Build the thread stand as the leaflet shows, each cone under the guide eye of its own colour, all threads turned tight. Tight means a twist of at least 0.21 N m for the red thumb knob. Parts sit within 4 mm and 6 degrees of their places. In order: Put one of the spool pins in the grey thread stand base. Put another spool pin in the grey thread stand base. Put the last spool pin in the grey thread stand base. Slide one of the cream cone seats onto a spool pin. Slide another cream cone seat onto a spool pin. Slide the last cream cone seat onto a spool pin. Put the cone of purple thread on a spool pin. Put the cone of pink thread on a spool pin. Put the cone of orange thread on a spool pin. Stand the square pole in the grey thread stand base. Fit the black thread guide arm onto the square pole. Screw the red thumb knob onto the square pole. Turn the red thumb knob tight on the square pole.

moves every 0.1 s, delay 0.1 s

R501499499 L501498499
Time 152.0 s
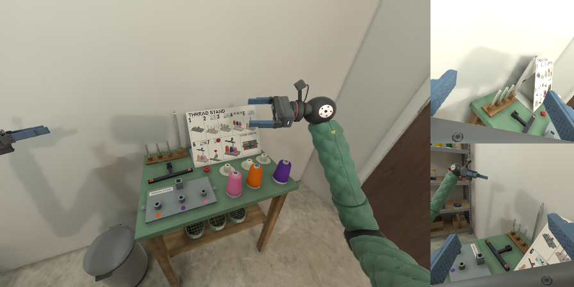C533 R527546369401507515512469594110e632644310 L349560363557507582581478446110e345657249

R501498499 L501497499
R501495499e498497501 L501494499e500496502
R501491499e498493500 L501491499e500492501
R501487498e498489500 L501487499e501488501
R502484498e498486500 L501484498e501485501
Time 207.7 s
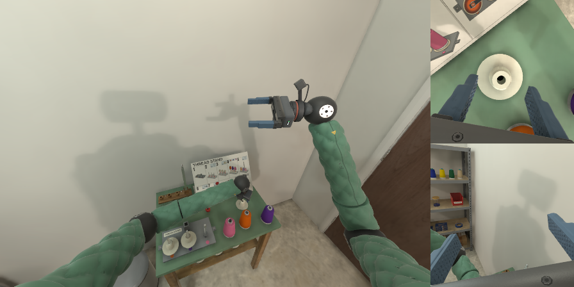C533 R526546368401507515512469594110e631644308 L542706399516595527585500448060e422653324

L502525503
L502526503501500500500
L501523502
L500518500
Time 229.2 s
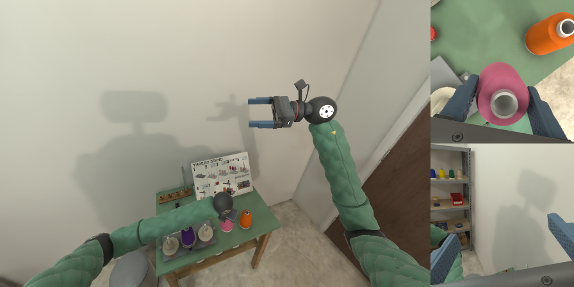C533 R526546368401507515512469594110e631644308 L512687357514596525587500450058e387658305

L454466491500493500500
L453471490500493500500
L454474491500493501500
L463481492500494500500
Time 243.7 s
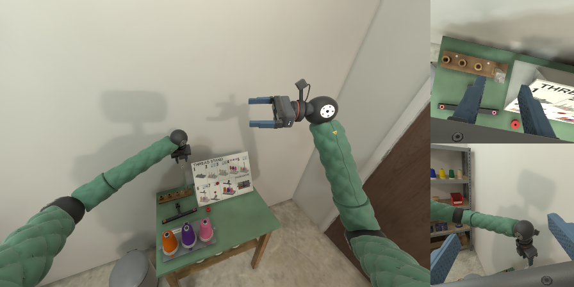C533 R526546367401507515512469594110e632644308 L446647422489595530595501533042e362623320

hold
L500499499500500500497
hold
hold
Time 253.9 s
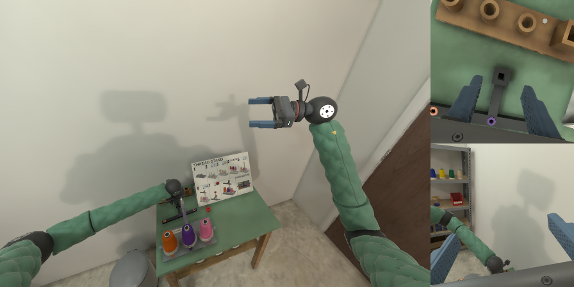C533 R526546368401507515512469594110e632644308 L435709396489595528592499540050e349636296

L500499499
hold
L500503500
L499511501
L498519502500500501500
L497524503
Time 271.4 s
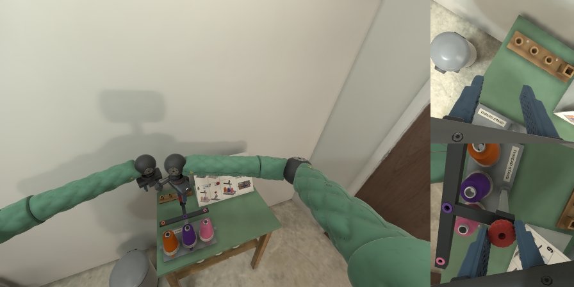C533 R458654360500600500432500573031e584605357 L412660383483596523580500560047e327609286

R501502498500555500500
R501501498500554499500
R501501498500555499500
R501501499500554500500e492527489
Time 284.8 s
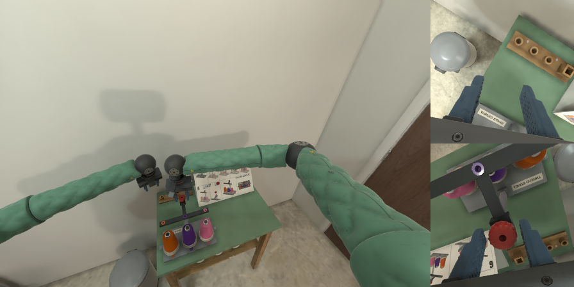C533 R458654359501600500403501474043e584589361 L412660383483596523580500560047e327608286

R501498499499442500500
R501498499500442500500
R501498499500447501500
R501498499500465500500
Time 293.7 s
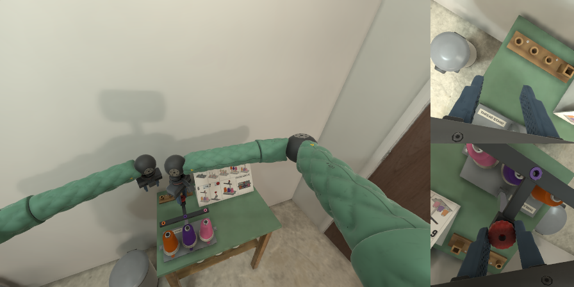C533 R458655359500600499445500416031e583582362 L412660383483596523580500560047e327608286

R501499499501558500500
R501499499500557499500
R501499498500558499500
R502499499501558499500e497523495
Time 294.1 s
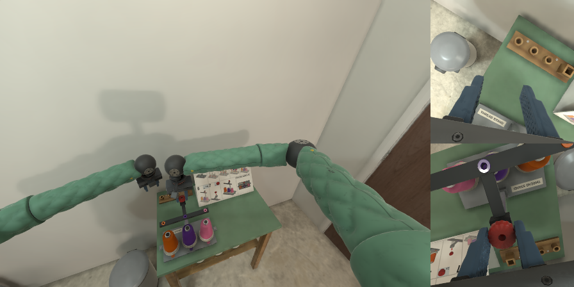C533 R458655359500600499402500482031e584588361 L412660383483596523580500560047e327608286

R502499499501557499500
R502499499500557499500
R501499498500556499500
R501499498500557499500
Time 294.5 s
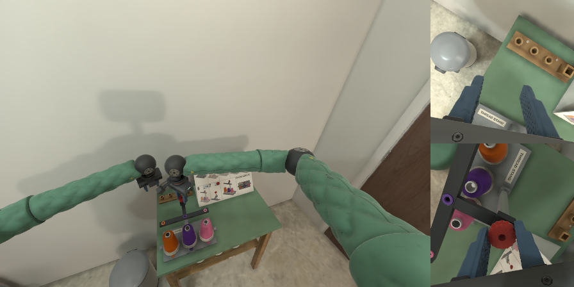C533 R458655359500600500420500560031e584596359 L412660383483596523580500560047e327608286

R501499498500557499500
R502499498500558500500
R501499498500559500500
R501499499500558500500
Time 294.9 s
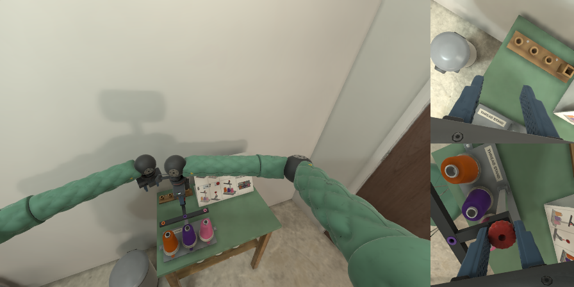C533 R458655359500600500490500599031e584604357 L412660383483596523580500560047e327608286

R501499499500557500500
R501499499500557500500
R501499498500557499500
R501499498501557499500
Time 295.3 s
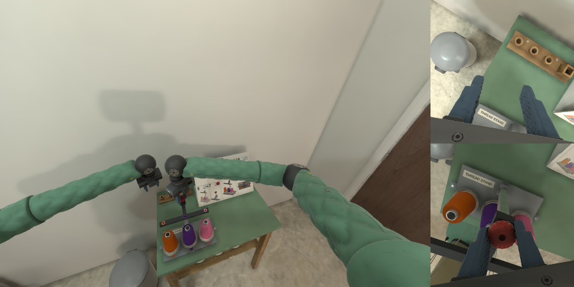C533 R458655359500600499566501575031e583613353 L412660383483596523580500560047e327608286

R501499499501558499500
R501499499501557500500e490528487
R502499499500558499500
R502499498500557499500
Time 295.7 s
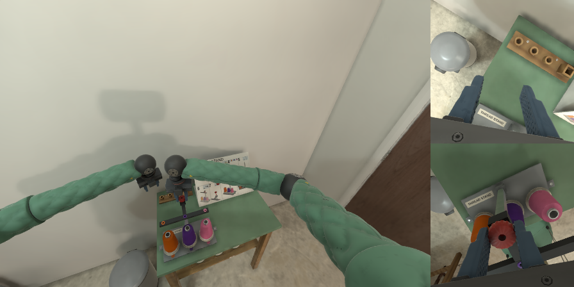C533 R458655359500600500600500503031e581624349 L412660383483596523580500560047e327608286

R501499499500558499500
R501499498500558499500
R501499498500557499500
R501499498500554499512e483530482
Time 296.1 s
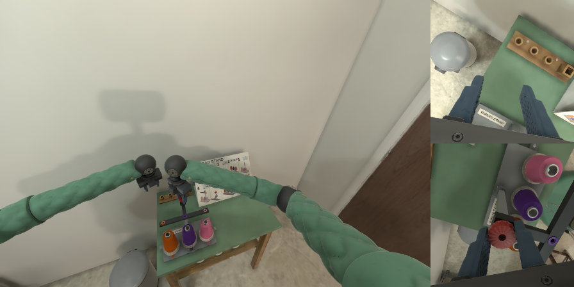C533 R458655359500600500571500429031e578635342 L412660383483596523580500560047e327608286

R501499498500535499500
hold
R502499500500502500500
hold
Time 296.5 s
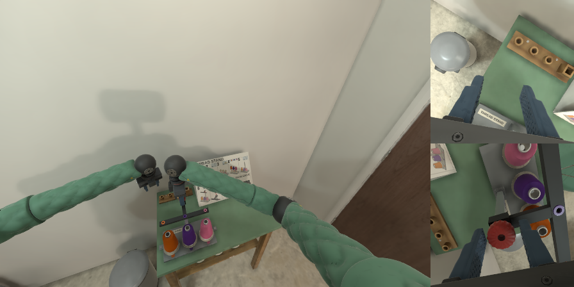C533 R458655359501600500526500403043e574643337 L412660383483596523580500560047e327608286

R501499499
hold
hold
hold
R501498499500478500500
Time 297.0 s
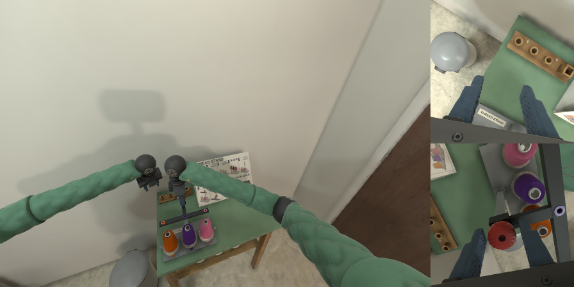C533 R458655359501600500526500403043e574643337 L412660383483596523580500560047e327608286

R501498499500455500500
R502498500500444500500
R501499499499445500500
R501498499499445500500
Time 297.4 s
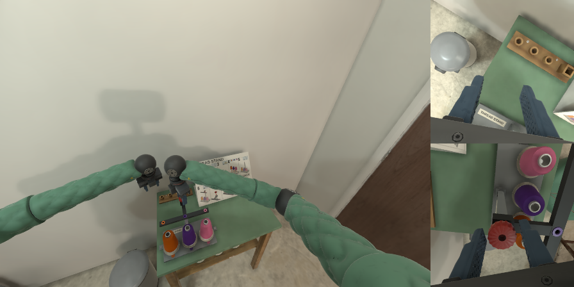C533 R458655359501600500570499429043e578635343 L412660383483596523580500560047e327608286

R501498499499445501500
R501498499499444501500
R501498498499445501500
R501498499500444500500
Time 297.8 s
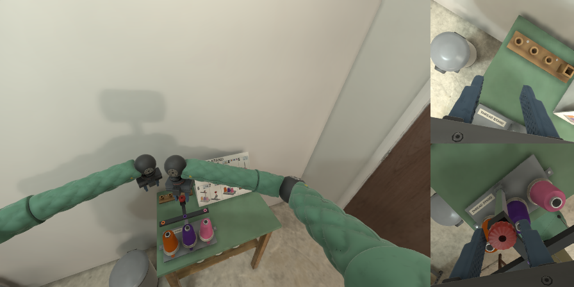C533 R458655359501600500600499500043e581623349 L412660383483596523580500560047e327608286

R502498499500444500500e501478510
R501498499500443501500
R501498499499444501500
R501498499499445500500
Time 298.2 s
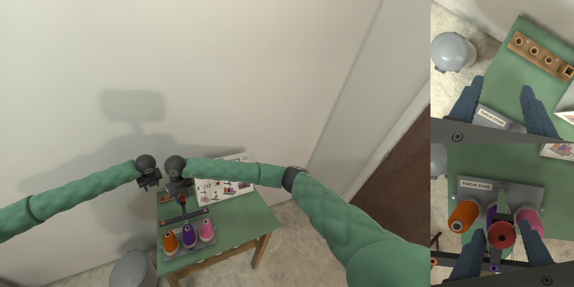C533 R458655359501600500569500572043e583613353 L412660383483596523580500560047e327608286

R501498499499445500500
R501498499500443500500
R501499498500444501500
R501498498500443501500
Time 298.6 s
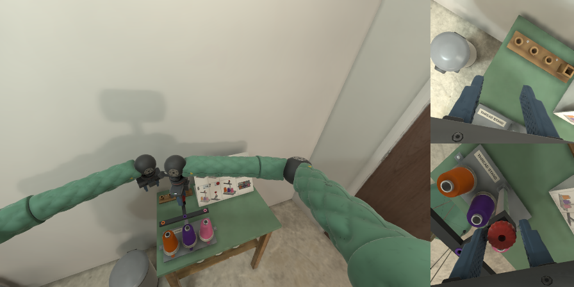C533 R458655359501600500497500600043e584604357 L412660383483596523580500560047e327608286

R501498499499445500500
R501498499499445500500
R501498499500444500500
R501499499500444500500
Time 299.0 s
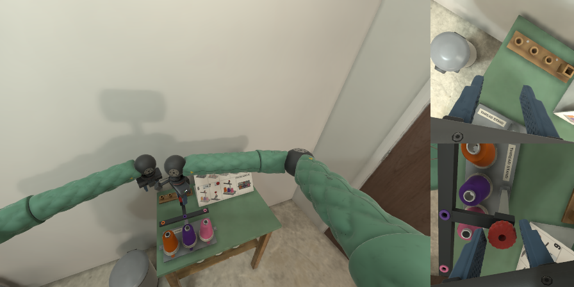C533 R458655359501600500426501567043e584595359 L412660383483596523580500560047e327608286

R501498499499444500500
R501498499499445500500
R501498499499444500500
R501499499500445501500
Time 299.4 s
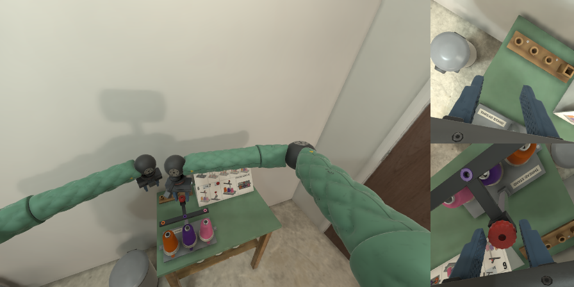C533 R458655359501600500400501493043e583588361 L412660383483596523580500560047e327608286

R501498499500445501500
R501499498500445500500
R501498499500447500500
R501499499500466500500
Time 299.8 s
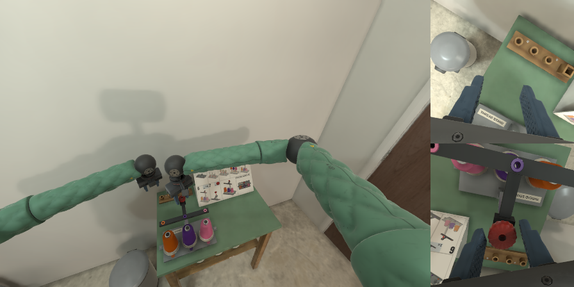C533 R458655359500600500435500424043e583582363 L412660383483596523580500560047e327608286

R501498499500486500500
hold
R502498499500500500493
hold
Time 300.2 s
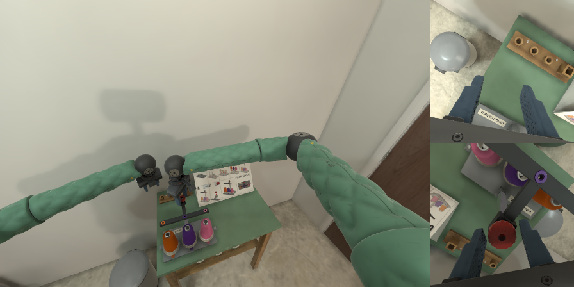C533 R458655359500600500461500408043e582580363 L412660383483596523580500560047e327608286

R501499499
hold
R501499499500500500493
hold
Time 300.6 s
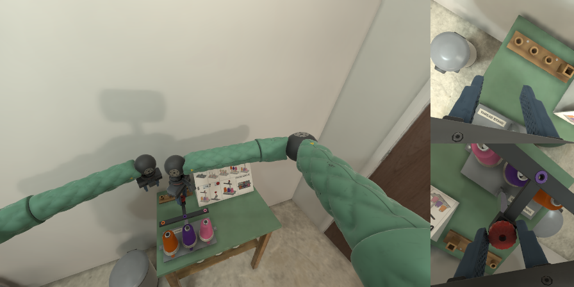C533 R458655359500600500461500408036e582580363 L412660383483596523580500560047e327608286

R501498499500500500493
hold
hold
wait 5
R501497499500523500500
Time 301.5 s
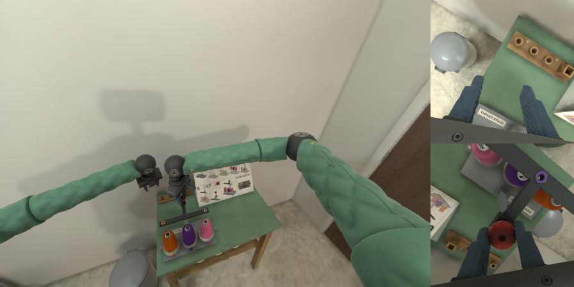C533 R458655359501600500461500408031e582580363 L412660383483596523580500560047e327608286

R501497499500546500500
R501498499501557500500e499519497
R501498499501557500500
R501498500501557500500
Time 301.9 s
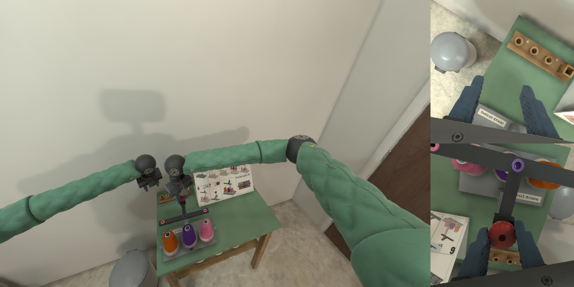C533 R458655359500600499421500439031e583584362 L412660383483596523580500560047e327608286

R501498500500557500500
R501498500501558500500
R501499500501557499500
R501499499501558499500
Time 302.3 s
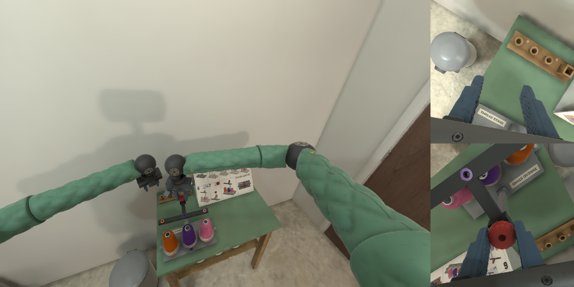C533 R458655360500600499401500515031e584590361 L412660383483596523580500560047e327608286

R502498499500558500500
R502498499500557500500
R501498499500556500500
R501499498500557499500
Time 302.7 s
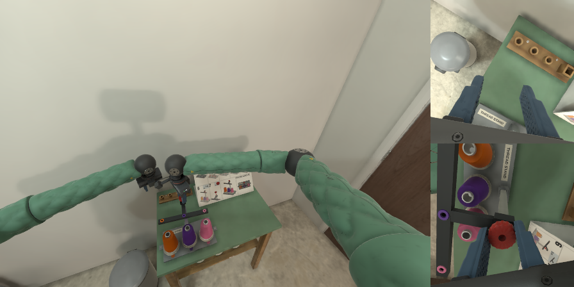C533 R458655360500600499444500583031e584597359 L412660383483596523580500560047e327608286

R501498498501558499500e495524493
R501498498501557500500
R501498499500558500500
R501498499500557500500
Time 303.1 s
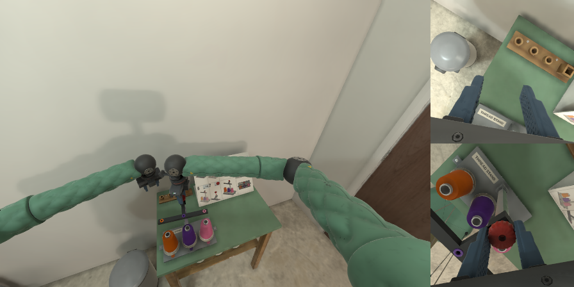C533 R458655360500600500522500598031e584606356 L412660383483596523580500560047e327608286

R501499499501558500500
R501499499501557500500
R501498499501558500500
R501498498500557500500
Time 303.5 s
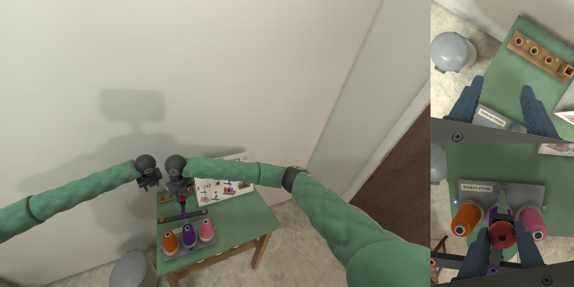C533 R458655360500600500586500551031e583615352 L412660383483596523580500560047e327608286

R501498498500557499500
R501498499500557499500e489528486
R502499500501558499504
R502499499501559499500
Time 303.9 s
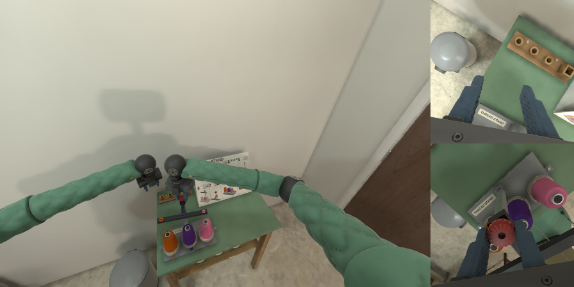C533 R458655360500600499596500474032e581626347 L412660383483596523580500560047e327608286

R502499498501554499500
R502499499500535499500
hold
hold
